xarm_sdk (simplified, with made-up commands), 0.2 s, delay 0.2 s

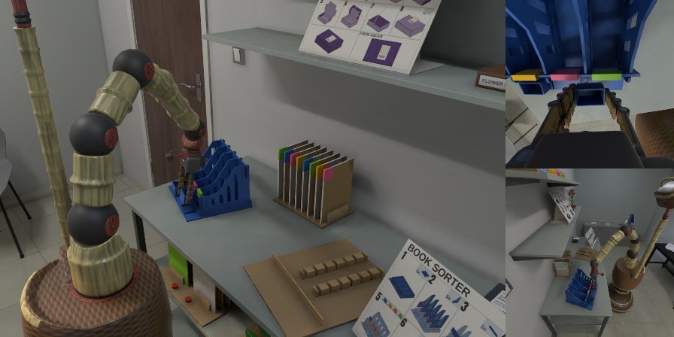R 406 406 74, -15 12 -98, -7 -99 -11, 57. Base. Camera -27 -1064 917, 40 81 -44, 90 -44 -1
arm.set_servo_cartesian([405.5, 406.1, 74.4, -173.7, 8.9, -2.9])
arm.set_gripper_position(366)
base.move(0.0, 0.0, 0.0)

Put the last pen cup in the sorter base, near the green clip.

arm.set_servo_cartesian([406.6, 406.0, 68.2, -173.6, 8.7, -2.9])
arm.set_gripper_position(329)
base.move(0.0, -0.1, 0.0)
